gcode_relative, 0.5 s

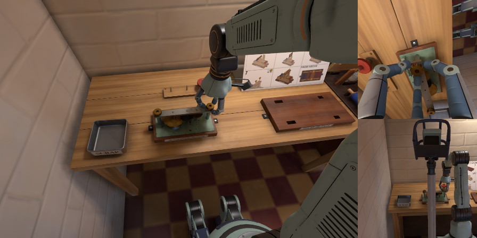R 399 35 112, 1 0 -100, -70 72 0, 33, tips 0 -24 146, 21 13 146, -21 12 147. Base. Camera 51 200 575, 55 -8 -83, -14 -99 0

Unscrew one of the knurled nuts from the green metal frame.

G91 G1 X-0.4 Y-0.4 Z-0.2 A0.2 B0.4 C-58.9 S33.3
M100 (index) 1.3 0.0 0.4
